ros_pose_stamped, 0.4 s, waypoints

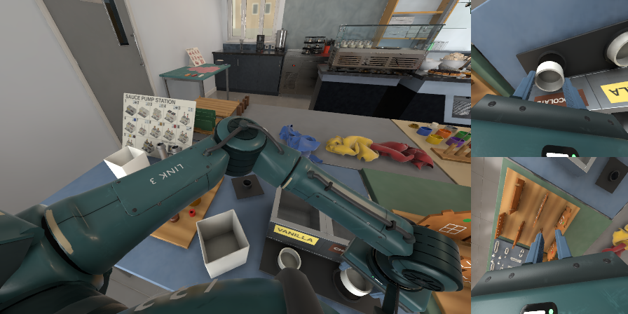R 423 -471 352, 1 0 -100, 77 64 0, 24. L 301 -213 74, 16 -10 -98, 54 84 0, 54. Base. Camera 111 26 518, 74 24 -63, 30 -95 0
right_pose: {position: {x: 0.4234, y: -0.4708, z: 0.3520}, orientation: {x: 0.427, y: 0.904, z: 0.000, w: 0.004}}
right_gripper: {position: 0.0236}
left_pose: {position: {x: 0.3008, y: -0.2125, z: 0.0736}, orientation: {x: 0.279, y: 0.956, z: -0.027, w: 0.090}}
left_gripper: {position: 0.0543}
base: {forward: 0.0000, left: 0.0000, turn_left: 0.000}

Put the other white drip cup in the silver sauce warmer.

right_pose: {position: {x: 0.4236, y: -0.4703, z: 0.3528}, orientation: {x: 0.426, y: 0.905, z: -0.001, w: 0.005}}
left_pose: {position: {x: 0.3013, y: -0.2111, z: 0.0712}, orientation: {x: 0.279, y: 0.956, z: -0.027, w: 0.090}}
left_gripper: {position: 0.0443}
base: {forward: -0.0008, left: -0.0004, turn_left: 0.000}
